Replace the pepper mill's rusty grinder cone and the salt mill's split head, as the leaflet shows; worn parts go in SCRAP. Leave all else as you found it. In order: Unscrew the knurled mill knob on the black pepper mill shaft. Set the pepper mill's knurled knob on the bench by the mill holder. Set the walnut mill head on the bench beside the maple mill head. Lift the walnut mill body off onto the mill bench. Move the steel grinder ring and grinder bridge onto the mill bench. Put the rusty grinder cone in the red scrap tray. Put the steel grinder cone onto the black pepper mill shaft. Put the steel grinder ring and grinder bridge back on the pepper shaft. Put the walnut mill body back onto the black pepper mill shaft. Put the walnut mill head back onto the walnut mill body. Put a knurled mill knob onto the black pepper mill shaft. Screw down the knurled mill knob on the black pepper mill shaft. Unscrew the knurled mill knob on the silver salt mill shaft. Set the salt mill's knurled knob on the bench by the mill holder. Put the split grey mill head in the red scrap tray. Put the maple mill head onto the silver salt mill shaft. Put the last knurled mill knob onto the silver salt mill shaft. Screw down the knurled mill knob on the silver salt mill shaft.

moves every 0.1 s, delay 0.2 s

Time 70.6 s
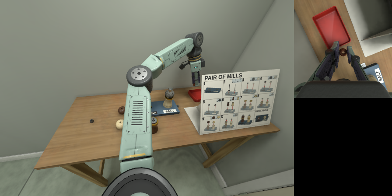C542 R581585384534594490475499403019e495551332 E491541

R513529506501498499500
R504517502
hold
hold
hold
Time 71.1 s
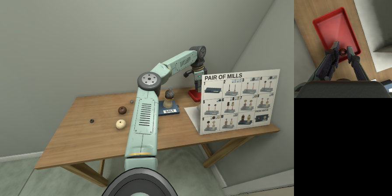C542 R592600388535593493479500402019e504559334 E491541

R504511501
R508521501500499500500
R506526500
R502524500
R499516500500500500500
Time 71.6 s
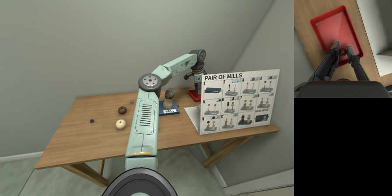C542 R593605388535593493480500402019e504561334 E491541

R500511500500500500511
hold
R500502500
hold
hold
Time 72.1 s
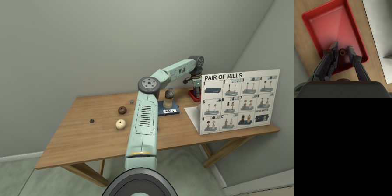C542 R594613388535593493480500402025e503565335 E491541

hold
R499484500
R498467500500499500506
R491455500500496500500
R482452500500494501500
R469458500500492501500
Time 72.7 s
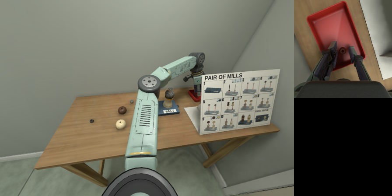C542 R593608388535593493480500402031e504561334 E491541

R460465498500492501500
R452473497500492501500e457487493
R449478496499492501500e456490491
R447484495499493501500
R447488493499493501500
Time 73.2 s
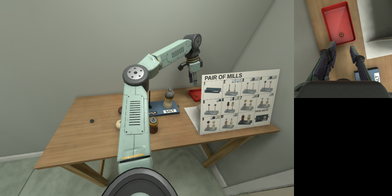C542 R576585388534594499494501400037e489550331 E491541

R446491492499492501500
R445492491499492501500
R444495490499492501500
R446497489499493501500
R445499488499492501500
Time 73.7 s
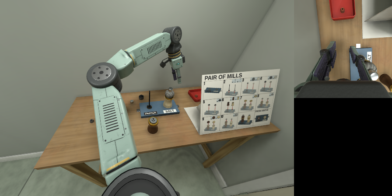C542 R547578384533594504509501400037e464545322 E491541

R446499487499492500500
R445501486499493501500e462503470
R445502485499493501500e464505469
R446503484499492501500e467505467
R447504483499492501500
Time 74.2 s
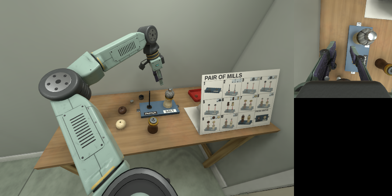C542 R518578377531595508524500403037e442544307 E491541

R447506482499492501500
R447506482499492501500
R448507481499493501500
R448508480499493501500
R448510479499492501500e480510462
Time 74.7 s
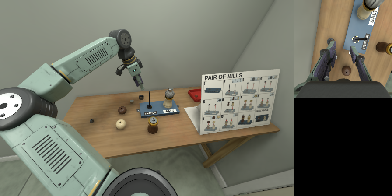C542 R489580368528595512538500408037e425546287 E491541

R450510478499492501500e483510463
R449511477499492501500e485510462
R451512477499492501500e487511462
R451514476499492501500e489512462
R453515475499492501500e492511463
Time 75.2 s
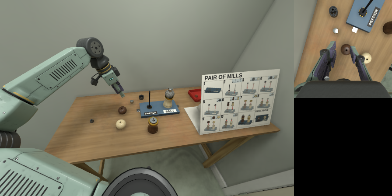C542 R462585357525596515551500414037e415551266 E491541

R454516474499492501500e494512463
R455519474499492501500
R457522474499492501500
R461525475499493501500
R472526481499494501500
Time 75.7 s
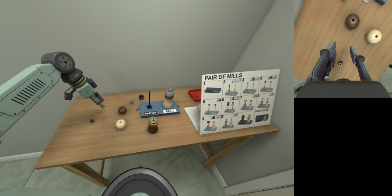C542 R436593343522596518564500423037e411558246 E491541

R483524488500496501500
R493515495500498501500
hold
R500500500
hold
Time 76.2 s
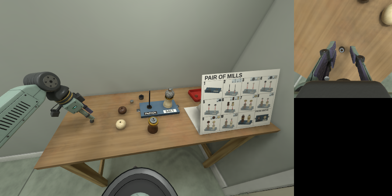C542 R423605334519596519570500429037e410565234 E491541

R500501500
R499508501
R498515501
R498517501
R499514500500499500500
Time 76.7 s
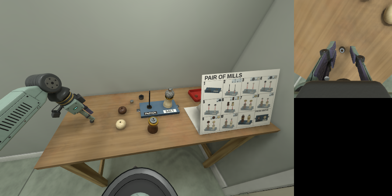C542 R423608334519596519570500429037e410565234 E491541

R500510500
R500507500
R500504500
hold
hold
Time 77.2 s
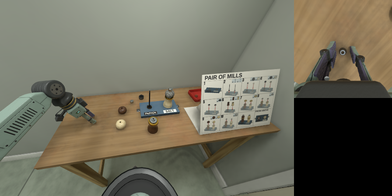C542 R423614335519596519571500430037e410568234 E491541

R500500500500500500477
hold
hold
hold
hold
hold
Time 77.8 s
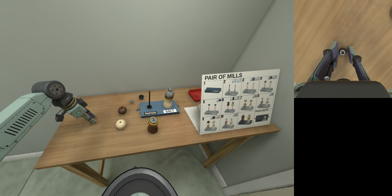C542 R423614335519596519571500430021e410568233 E491541

hold
R500500500500500500492
hold
hold
hold
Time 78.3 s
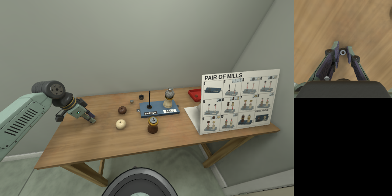C542 R423614335519596519571500430019e410568233 E491541

hold
R502485501500504500500
R507470502500508500500e500490511
R518461505500512500500
R529460508500516500500
R538463510499518500500
R542467511499519500500
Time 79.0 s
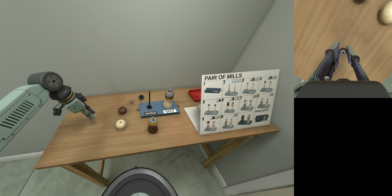C542 R426604336521596517563500423019e410565237 E491541

R544471512500519499500
R546474513500518499500
R548476513500518499500
R549477514500518500500e509489539
R548480513500518500500
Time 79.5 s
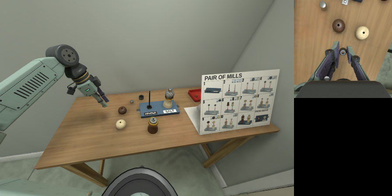C542 R448586342525596509534500406019e412555253 E491541

R549481514500519499500
R550483514500518499500
R551485514500518500500
R551487514500518500500
R550490514501518499500
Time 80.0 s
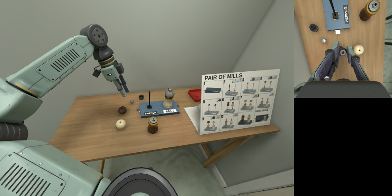C542 R475575349527596499500499400019e419548275 E491541

R549494513501518499500e525498540
R545500512501516500500e524502537
R532507509500512500500e517503525
R518511505500508499500e509505514
R507508502e502505506
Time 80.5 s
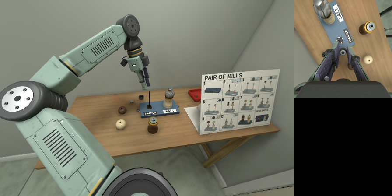C542 R501571356525596491467500406019e432545297 E491541

hold
hold
R500500500
hold
R500502500
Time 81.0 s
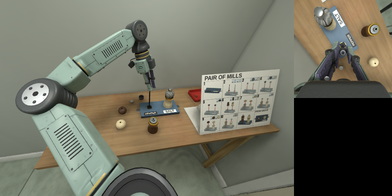C542 R506574357525596489461500408019e434547300 E491541

R500506499
R500509500
R500513500
R500521500
R500529500
R500535500499501498500
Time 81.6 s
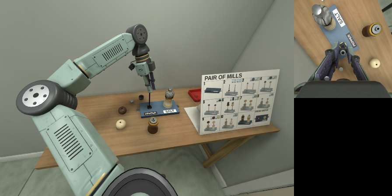C542 R506578357525596489461500408019e434548300 E491541

R499540500498501495500
R499540500498500494500
R499537500498499495500
R500530500499500497500e494524500
R500520500e497517501
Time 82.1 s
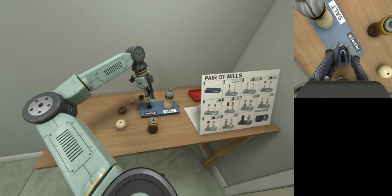C542 R506597357530594487460500408019e429559300 E491541

R500513500e498507499
R500509500e499503499
R500505500
hold
hold
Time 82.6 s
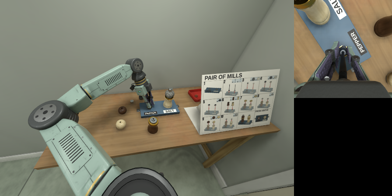C542 R506607357532594486460500408019e427566299 E491541

R500502500499500500518
hold
hold
hold
hold
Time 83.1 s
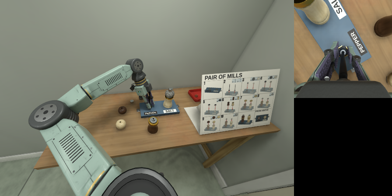C542 R506608357532593485460500408026e427566300 E491541

R500499500
R496493502
R490482505
R485476509500495500500
R484478515500488500500
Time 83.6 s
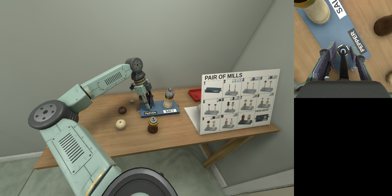C542 R505606358532593485460500408037e427566300 E491541

R485485520500483499518
R487491524500482499500
R488495527500481499500
R490498528500481500500
R490500529501481500500
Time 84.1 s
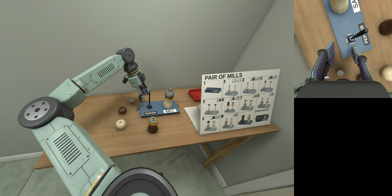C542 R497597368536593494484500401048e427561298 E491541

R490503528501481500500
R491509525500481500500
R494514520500483499500
R496514513501488500500
R498507506501494500500
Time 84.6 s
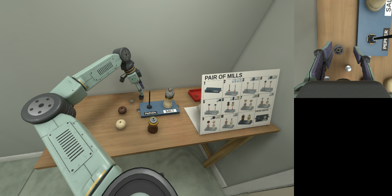C542 R492599382537593506519499402055e429559299 E491541

hold
hold
hold
R500510500e498509501
R500520500
R500524500
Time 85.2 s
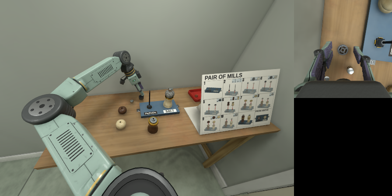C542 R491602385536593510527500404055e428559299 E491541

R500521499
R500515499
R500509500
R500504500
hold
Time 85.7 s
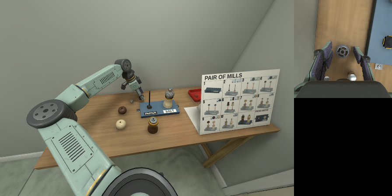C542 R491612385536593510527500404055e427566299 E491541

hold
R499500500500500500471
hold
R500500500
hold
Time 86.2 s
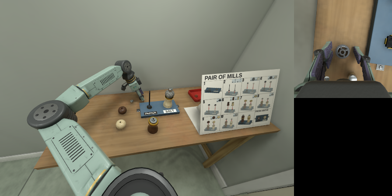C542 R491613385536593510527500404054e427566299 E491541

hold
hold
hold
hold
hold
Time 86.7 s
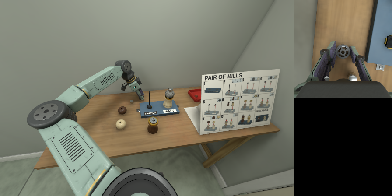C542 R491613385536593510527500404036e427566299 E491541

hold
R501485499500501500500
R502469496500503500500
R506457489500505500500
R509452483500506500500
R512452477500507500500
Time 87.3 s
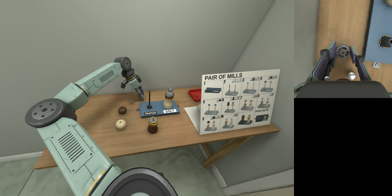C542 R491607384536593509525500403035e427563299 E491541

R513454474500508500500
R515457471499508500500
R516459469499508500500e503484495
R517465468499507500500
R516473469499507499500
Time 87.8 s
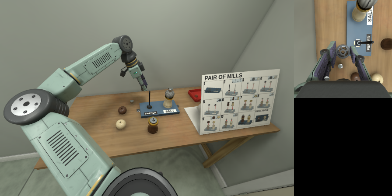C542 R498582371537593505513501401035e428551295 E491541

R512490476499506499500
R507505487
R504508495500502500500
R501504498500501500500
hold
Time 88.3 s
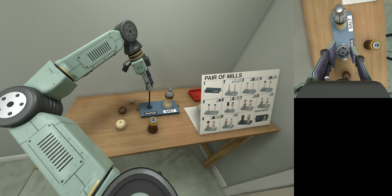C542 R505572358538593501502500400035e428547292 E491541

hold
R500503501
R500508501
R500512500
R500514500
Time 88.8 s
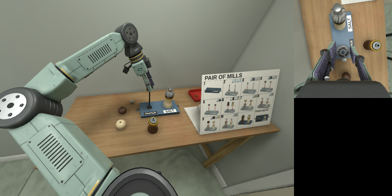C542 R505574358538593500501500400035e428548292 E491541

R500515500
R500517500
R500525500
R500535500
R500542500e492523500
